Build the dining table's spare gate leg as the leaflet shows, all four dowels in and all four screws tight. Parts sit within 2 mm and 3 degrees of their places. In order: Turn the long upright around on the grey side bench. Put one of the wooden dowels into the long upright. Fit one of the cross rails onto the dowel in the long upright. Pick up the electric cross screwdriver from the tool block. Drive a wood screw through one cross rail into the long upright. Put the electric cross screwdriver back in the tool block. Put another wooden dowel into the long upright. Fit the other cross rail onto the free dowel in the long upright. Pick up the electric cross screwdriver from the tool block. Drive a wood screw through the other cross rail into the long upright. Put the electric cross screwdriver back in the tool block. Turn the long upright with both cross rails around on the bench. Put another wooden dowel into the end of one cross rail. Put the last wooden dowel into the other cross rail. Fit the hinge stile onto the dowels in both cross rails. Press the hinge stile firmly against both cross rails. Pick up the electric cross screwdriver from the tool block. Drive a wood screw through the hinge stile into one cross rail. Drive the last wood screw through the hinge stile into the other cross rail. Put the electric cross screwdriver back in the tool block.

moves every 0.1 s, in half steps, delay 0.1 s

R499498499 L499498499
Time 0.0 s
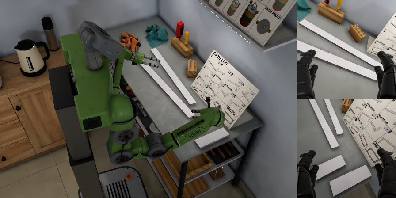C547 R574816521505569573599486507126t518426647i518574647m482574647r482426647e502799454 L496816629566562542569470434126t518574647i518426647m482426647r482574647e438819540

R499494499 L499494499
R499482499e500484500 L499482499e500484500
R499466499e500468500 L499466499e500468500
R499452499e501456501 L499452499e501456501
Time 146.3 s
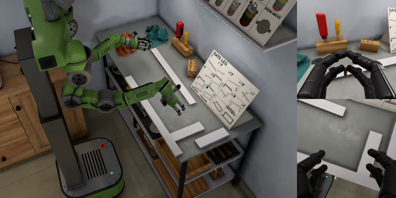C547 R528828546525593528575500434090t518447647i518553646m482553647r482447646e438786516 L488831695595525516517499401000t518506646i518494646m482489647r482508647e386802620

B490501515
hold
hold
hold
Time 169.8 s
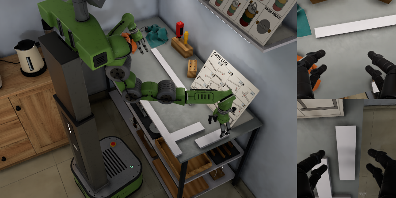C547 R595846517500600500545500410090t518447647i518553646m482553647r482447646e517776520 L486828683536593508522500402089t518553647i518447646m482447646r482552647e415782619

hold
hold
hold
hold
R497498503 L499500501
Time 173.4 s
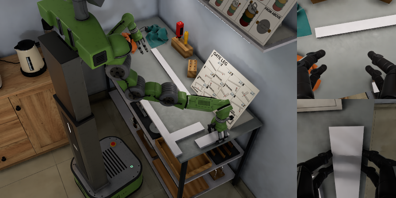C547 R595864517500600500545500411053t518467646i518535646m482535646r482467645e520780520 L486828683536593508521500402089t518553647i518447646m482447646r482552647e415781619

R494456505
R488448514
R473452533500502500500
R460458554500504500500
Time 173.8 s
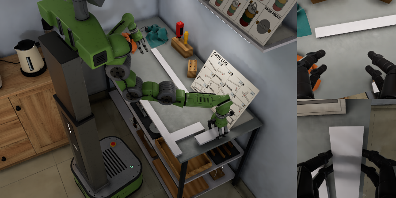C547 R593855521501600500545499411053t518467646i518535646m482535646r482467645e516778522 L486828683536593508521501402089t518553647i518447646m482447646r482552647e415781619

R445468576501506501500e449508531
R435472591500508503500e444512533
R429476599500508503500
R429478602501508501500
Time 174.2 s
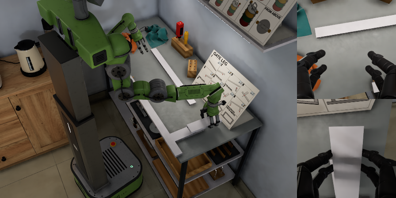C547 R580849538501600500540499408053t518467646i518535646m482535646r482467645e503780528 L486828683536593508521500402089t518553647i518447646m482447646r482552647e415780619

R427480604501508501500
R426478602500508503500
R427478601500508503500
R427478601501508501500
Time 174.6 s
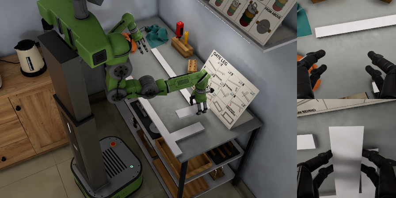C547 R565845559501600499535499406053t518467645i518535646m482535646r482467645e492779534 L486828683536593508521500402089t518553647i518447646m482447646r482552647e415780619

R429480602501508501500t500545478i500438461m500437460r500560462e468500524
R427478604501508501500e475512526 Le501502501
R426478602500508503500e479508528
R427478601501508501500e483494529
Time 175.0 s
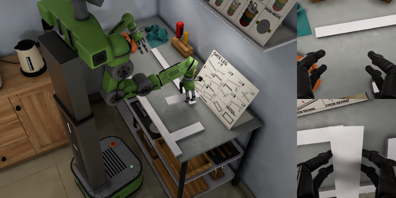C547 R550840581501600499529499404053t518467646i518535646m482535646r482467645e485780539 L486828683536593508521500402089t518553647i518447646m482447646r482552647e415780619

R430480598501508501500e488486531 L499498499e501504501
R433480593501506501500e493486534
R444482577501506501500
R457486559
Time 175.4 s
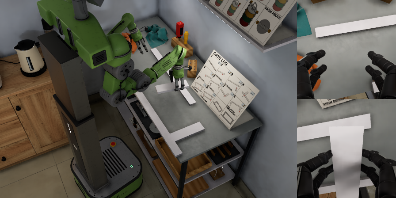C547 R537836599501600499525499403053t518467646i518535646m482535646r482467645e482777545 L486828683536593508521500402089t518553647i518447646m482447646r482552647e415780619

R476492533
R491496511501502501500
hold
R499498496501500501500
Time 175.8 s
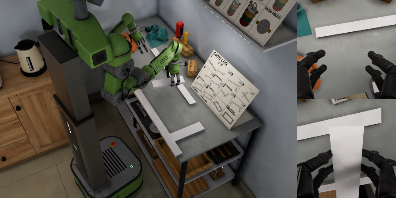C547 R534836604501600500523499403053t518467646i518535646m482535646r482467645e482776547 L486828683536593508521500402089t518553647i518447646m482447646r482552647e415781619

hold
B500501501
B497508506
B492520516
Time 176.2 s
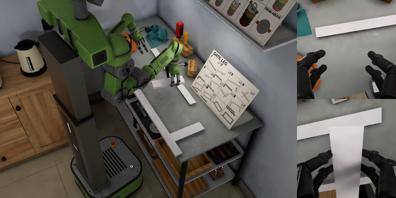C547 R533836605500600500524500403053t518467646i518535646m482535646r482467645e481776547 L484828684536593509522501402089t518553647i518447646m482447646r482552647e413780619

B486534528
B481545537
B478552542
B478554543
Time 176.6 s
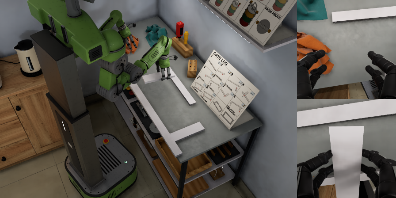C547 R515836622500600500532500405053t518467646i518535646m482535646r482467645e470776558 L460828697535593512530501405089t518553647i518447646m482447646r482553647e398781625

R500498497 B479550541
B482542535
B487530526
B494516514
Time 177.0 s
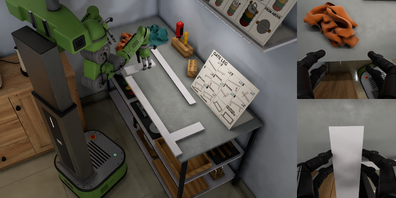C547 R486835644501600500542499409053t518467646i518535646m482535646r482467645e449776575 L422829712534593515540500408089t518553647i518447646m482447646r482553647e369780633

hold
hold
hold
hold
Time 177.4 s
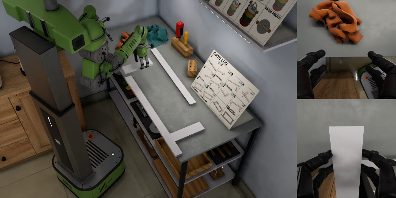C547 R485836645500600500544500410053t518467646i518535646m482535646r482467645e445776579 L420828713533593516542501409089t518553647i518447646m482447646r482553647e364780635

hold
hold
hold
hold
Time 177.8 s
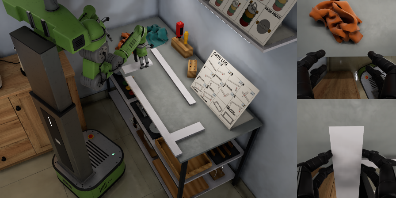C547 R483836646501600500544500410053t518467646i518535646m482535646r482467645e445776578 L419828713534593516542500409089t518553647i518447646m482447646r482553647e364780635

hold
R519512509 L509502486503514503500t500497500i500501500m500501500
R539528524 L514506474507530504500t500498500i500502500m500502500r500498500
R560542537 L521512461508544506500
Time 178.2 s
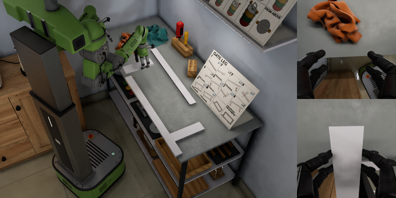C547 R487839648500600500544500410053t518467646i518535646m482535646r482467645e448777582 L421829711534593514532503405087t518551647i518448646m482448646r482552647e364781634

R571550543 L527514453510554507500m500502500
R568554541 L530516447511560509500
R557556532 L530516447512564508500
R536554521503500500500 L530516444511564506500
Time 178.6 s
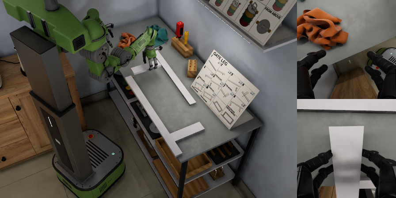C547 R501850657499600499544499410053t518467646i518535646m482535646r482467645e458778594 L427833701533594508490512401086t518551647i518449646m482449646r482551647e364783631

R518548511 L529514443511564506500
R506538503 L526516443511564506500
R500530497 L525516444510564505500
R497516497 L525516444510564505500
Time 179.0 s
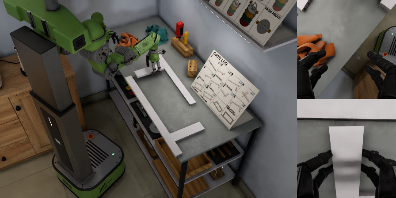C547 R503859659499600500544500410053t518467646i518535646m482535646r482467645e461779596 L433836689531595501446518418086t518551647i518449646m482449646r482551647e365785629

L525516444510564505500
R500498500 L525516444510564502500
L525514444510564502500
L522516441510564502500
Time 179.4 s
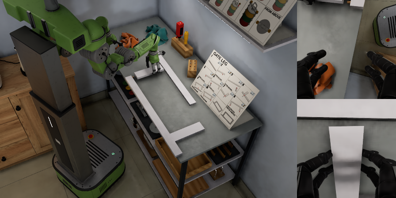C547 R503860659499600500544500410053t518467646i518535646m482535646r482467645e461780596 L438840677527596495415522453086t518551647i518449646m482449646r482551647e366787627

L520514443508564500500
L518516443507564502500
L520516443508564500500
L519518441507564499500
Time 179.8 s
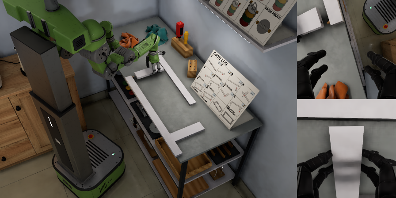C547 R503860659500600500544500410053t518467646i518535646m482535646r482467645e461780596 L443843665522597490403522498086t518551647i518449646m482449646r482551647e367789625

L518516443507564499500
L516514444506564497500
L515514442506564497500
L512516442506564497500
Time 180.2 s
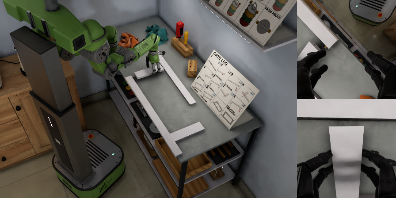C547 R503860659499600500544500410053t518467646i518535646m482535646r482467645e461780596 L446847655518597486410522538086t518551647i518449646m482449646r482551647e368791624

L512516442506566497500
L513516444503564497500
L510514447503560497500
L507512455503550497500
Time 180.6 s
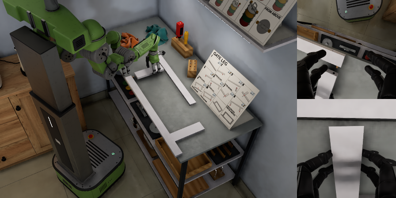C547 R503860659499600500544500410053t518467646i518535646m482535646r482467645e461780596 L449851642511598482442521579086t518551647i518449646m482449646r482551647e371793622

L505510465503538497500
L504504480501522499500
hold
hold
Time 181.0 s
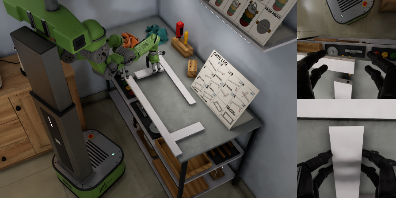C547 R503860659499600500544501410053t518467646i518535646m482535646r482467645e461780596 L450852637509598482458520588086t518551647i518449646m482449646r482551647e372793622

L497500500
hold
hold
R497502497 L496504498t500496500i500506500m500505500r500495500
R496508498499500499500 L493510498
